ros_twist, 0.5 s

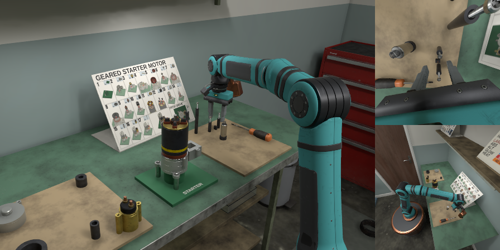R 663 -387 68, 0 0 -100, 100 7 0, 46. Base. Camera 8 739 654, 52 -73 -44, -80 -59 4

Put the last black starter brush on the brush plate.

twist: {linear: {x: 0.001, y: 0.010, z: -0.072}, angular: {x: 0.29, y: 0.01, z: -0.03}}
gripper: {position: 0.029}
cmd_vel: {linear: {x: 0.000, y: 0.000}, angular: {z: 0.000}}
